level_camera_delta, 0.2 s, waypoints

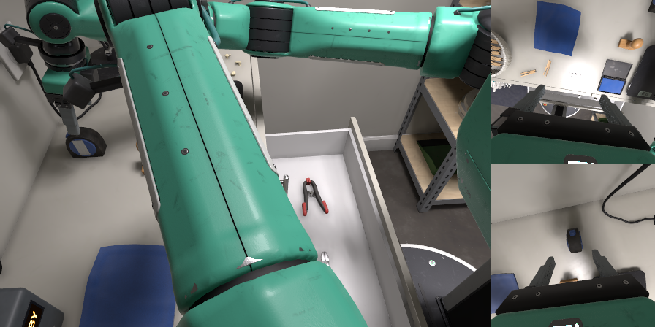R -352 453 505, -23 97 -1, -3 0 100, 75. L -91 359 294, 0 100 0, -4 0 100, 110. Camera 1117, -4 78 63, 100 6 0

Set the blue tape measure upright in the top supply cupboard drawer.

R483559504500499500484 L500500500500500500500
